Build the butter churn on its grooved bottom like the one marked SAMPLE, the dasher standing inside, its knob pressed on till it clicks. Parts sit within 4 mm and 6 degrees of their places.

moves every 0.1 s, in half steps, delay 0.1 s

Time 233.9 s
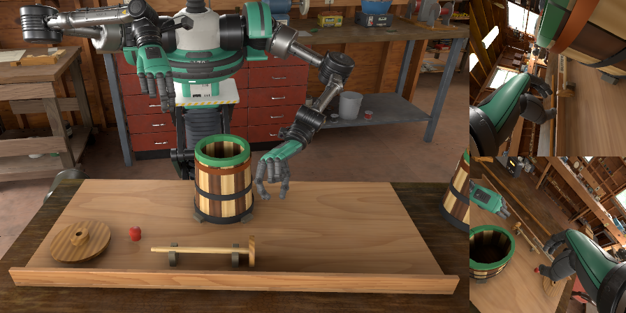C531 R459582451502600494532494405032t515524624i523570625m506570625r490540566l479538560e368546503 L522634421500577437594522527031t515476624i524430625m506430625r490460566l479461560e579591531

L464528432470542464500
L466530440475536468500
L466532459481526477500
R499498502 L468534479489514487500
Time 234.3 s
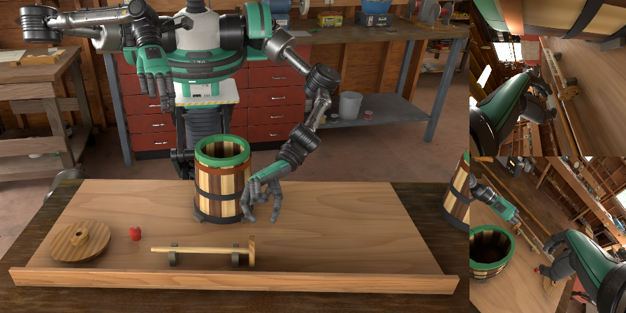C531 R459582451502600494532494405032t515524624i523570625m506570625r490540566l479538560e368546503 L514640408498566425600503500031t515476624i524430625m506430625r490460566l479461560e566596520

L475528495496506495500
L487518499
L495508501
L495506501
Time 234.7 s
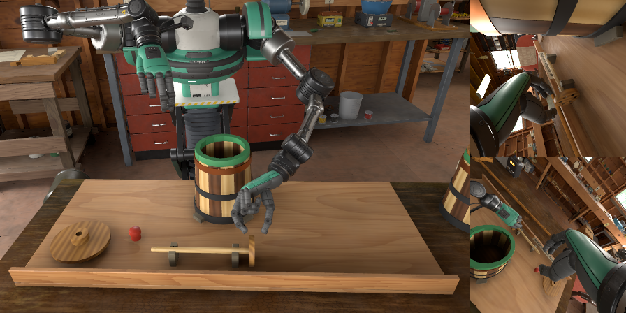C531 R459582451502600494532493405032t515524624i523570625m506570625r490540566l479538560e368546503 L511644407497565424600500497031t515476624i524430625m506430625r490460566l479461560e563598518

hold
hold
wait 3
L499508497
L499520495498500499500
